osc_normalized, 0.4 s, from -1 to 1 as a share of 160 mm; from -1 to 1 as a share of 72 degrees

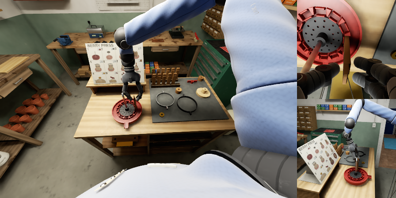R 583 0 1029, -38 -1 -93, -6 -100 3, 23, tips 0 -23 177, 15 22 178, -15 22 178. Base. Head -10 50. Camera 134 -18 1539, 63 -11 -77, -18 -98 0

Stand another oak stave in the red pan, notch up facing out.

[0.065, -0.125, 0.517, -0.005, 0.001, -0.151, 0.70, 0.000, 0.000, 0.000, 0.000, 0.000, 0.000, 0.000, 0.000, 0.000, 0.000, 0.000, -0.001, 0.000, 0.000]
